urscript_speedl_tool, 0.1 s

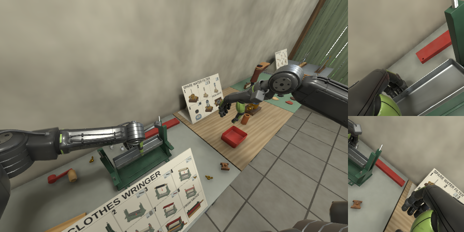R 227 334 396, 0 100 0, -63 0 78, 35, tips 15 22 124, 21 72 125, 4 72 125, -13 73 122, -28 75 109. L -178 530 375, 6 100 -8, 60 -10 -79, 51, tips 14 -14 124, 20 -79 125, 4 -80 125, -13 -80 121, -28 -76 109. Base. Head -14 40. Camera 669, 0 64 77, 100 0 0

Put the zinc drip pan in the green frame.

speedl(in_tool([0.000, 0.000, 0.000, 0.00, 0.00, 0.00]), a=5) # right
rq_move(162) # right
set_thumb([0.000, 0.000, 0.000]) # right
set_index([0.000, 0.000, 0.000]) # right
set_middle([0.000, 0.000, 0.000]) # right
set_ring([0.000, 0.000, 0.000]) # right
set_little([0.000, 0.000, 0.000]) # right
speedl(in_tool([-0.003, -0.028, 0.189, -0.30, -0.10, -0.01]), a=5) # left
rq_move(160) # left
set_thumb([0.000, 0.000, 0.000]) # left
set_index([0.000, 0.000, 0.000]) # left
set_middle([0.000, 0.000, 0.000]) # left
set_ring([0.000, 0.000, 0.000]) # left
set_little([0.000, 0.000, 0.000]) # left
set_base([0.000, 0.000, 0.00])
set_head([0.00, 0.00])
